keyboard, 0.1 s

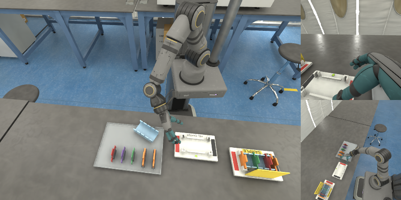R 110 614 278, 71 68 -18, -26 0 -97, 76, tips 13 -5 105, 18 83 105, 3 84 105. Camera 1576, -2 81 59, 100 2 0

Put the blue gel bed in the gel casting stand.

> a21 w7 e3
